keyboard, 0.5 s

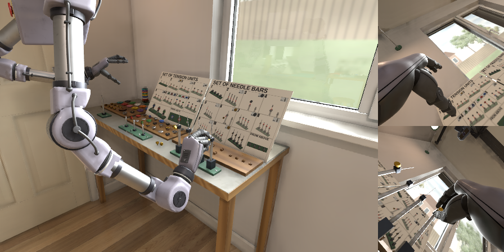R 63 308 670, 70 0 71, -21 -96 21, 7, tips 15 36 124, 21 57 125, 5 59 125, -12 43 56, -28 40 51. L -337 135 1117, 83 37 41, -39 92 -3, 96, tips 15 12 123, 26 -105 124, 5 -106 125, -16 -106 122, -40 -102 103. Base. Camera 434, 0 35 94, 100 -1 0

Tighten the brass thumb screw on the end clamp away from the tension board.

R> d1 r2 s1 i41 e1 j41 x7 thumb -1 -8 2 index 0 3 1 middle 0 2 1 ring 0 -1 3 little 0 0 2
